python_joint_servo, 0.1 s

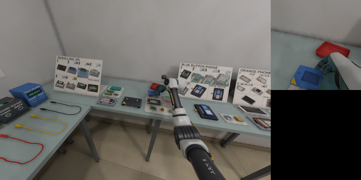R joints 64 28 65 37 -74 27, 723 -410 39, 26 51 -82, 90 -45 1, 34, tips 15 13 124, 15 80 125, 6 44 65, -10 41 57, -21 40 52. Torso joints 202. Base. Camera 171 -34 461, 80 -29 -53, -31 -95 5
arm.servo_j([1.110, 0.491, 1.138, 0.652, -1.298, 0.479])
arm.gripper.move(0.034)
arm.move_thumb(0.015, 0.013, 0.124)
arm.move_index(0.015, 0.080, 0.125)
arm.move_middle(0.006, 0.044, 0.065)
arm.move_ring(-0.010, 0.041, 0.057)
arm.move_little(-0.021, 0.040, 0.052)
torso.move(0.202)
base.move(0.000, 0.000, 0.000)

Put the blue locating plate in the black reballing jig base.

arm.servo_j([1.085, 0.451, 1.282, 0.598, -1.384, 0.573])
arm.gripper.move(0.019)
arm.move_thumb(0.016, 0.035, 0.121)
arm.move_index(0.017, 0.059, 0.122)
arm.move_middle(0.006, 0.045, 0.063)
arm.move_ring(-0.010, 0.042, 0.057)
